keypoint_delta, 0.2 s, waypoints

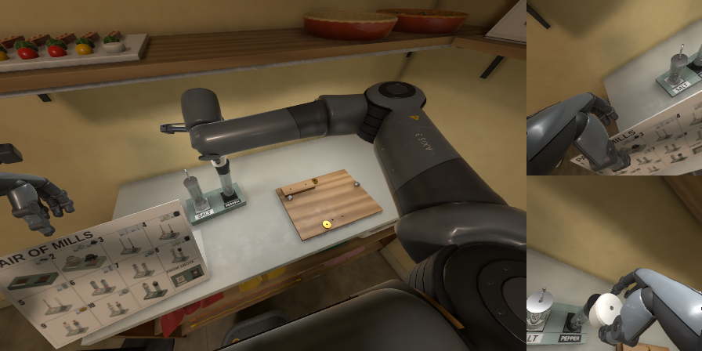R -143 364 442, 0 100 1, -3 -1 100, 33, tips 17 12 123, 26 77 125, 6 45 64, -14 43 56. L -448 338 190, 17 94 -30, 50 -35 -79, 59, tips 17 -9 124, 27 -85 125, 6 -85 125, -16 -85 121. Base. Head -16 47. Camera 675, 0 73 68, 100 0 0

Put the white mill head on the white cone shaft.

R455494498499500516495500485t502511499i499489499m500500500r500500500 L500500500502499496498502503t500500500i500500500m500500500r500500500 B500500500
